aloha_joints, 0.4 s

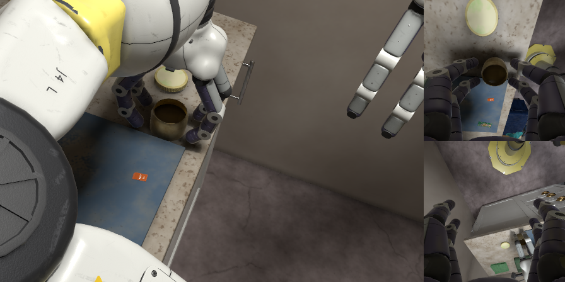R joints 136 16 -92 97 -45 94 145, 467 0 227, 0 0 -100, -46 89 0, 202, tips 29 -117 235, 29 116 235, -29 116 235, -29 -116 235. L joints -44 142 56 101 -57 82 -81, 662 313 40, 0 0 -100, -65 -76 0, 83, tips 29 54 235, 29 -55 235, -29 -54 234, -29 54 234. Torso joints 430. Camera 179 605 667, 49 -42 -77, -47 -87 17
[-0.771, 2.470, 0.969, 1.768, -1.003, 1.428, -1.415, 0.41, 0.029, 0.054, 0.235, 0.029, -0.055, 0.235, -0.029, -0.054, 0.234, -0.029, 0.054, 0.234, 2.380, 0.279, -1.614, 1.700, -0.794, 1.646, 2.522, 1.00, 0.029, -0.117, 0.235, 0.029, 0.116, 0.235, -0.029, 0.116, 0.235, -0.029, -0.116, 0.235, 0.430]

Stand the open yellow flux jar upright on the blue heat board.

[-0.778, 2.464, 0.966, 1.778, -1.011, 1.413, -1.412, 0.21, 0.029, 0.033, 0.235, 0.029, -0.033, 0.235, -0.029, -0.033, 0.234, -0.029, 0.035, 0.234, 2.381, 0.278, -1.614, 1.699, -0.793, 1.647, 2.522, 1.00, 0.029, -0.117, 0.235, 0.029, 0.116, 0.235, -0.029, 0.116, 0.235, -0.029, -0.116, 0.235, 0.430]
